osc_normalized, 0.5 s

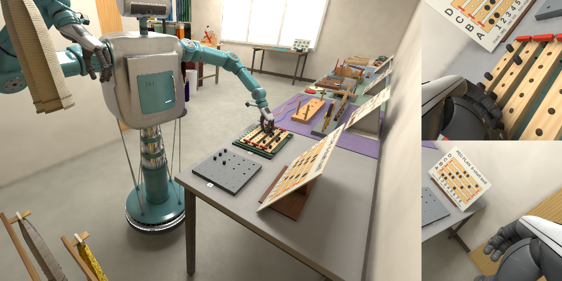R 356 -330 432, 0 0 -100, 95 30 0, 33, tips 15 23 124, 24 71 125, 6 70 125. L 485 496 25, 1 0 -100, -99 16 -1, 16, tips 15 -31 124, 24 -61 125, 6 -62 125. Base. Camera 1042 -542 595, -60 62 -50, 70 71 4

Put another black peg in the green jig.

[0.000, 0.000, 0.000, 0.000, 0.000, 0.000, 0.32, 0.000, 0.000, 0.000, 0.000, 0.000, 0.000, 0.000, 0.000, 0.000, 0.001, -0.009, 0.105, 0.000, 0.000, 0.000, 0.53, 0.000, -0.008, 0.000, 0.000, 0.000, 0.000, 0.000, 0.000, 0.000, 0.000, 0.000, 0.000]
